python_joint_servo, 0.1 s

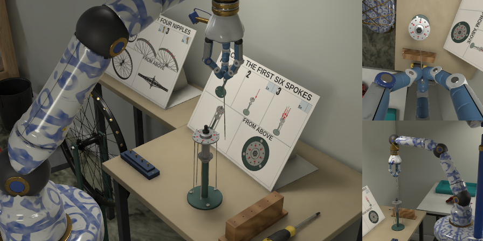R joints 38 29 47 64 -21 94 25, 547 -88 1225, 1 0 -100, 93 -37 1, 1, tips 0 -9 146, 6 3 147, -8 4 147. Torso joints 574. Base. Camera -248 -855 1778, 55 64 -53, 75 -66 -1
arm.servo_j([0.656, 0.510, 0.814, 1.117, -0.369, 1.640, 0.441])
arm.gripper.move(0.001)
arm.move_thumb(0.000, -0.009, 0.146)
arm.move_index(0.006, 0.003, 0.147)
arm.move_middle(-0.008, 0.004, 0.147)
torso.move(0.574)
base.move(0.000, 0.000, 0.000)

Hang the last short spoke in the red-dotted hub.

arm.servo_j([0.650, 0.466, 0.801, 1.174, -0.329, 1.621, 0.588])
arm.gripper.move(0.000)
arm.move_thumb(0.000, -0.008, 0.146)
arm.move_index(0.005, 0.003, 0.146)
arm.move_middle(-0.007, 0.004, 0.146)
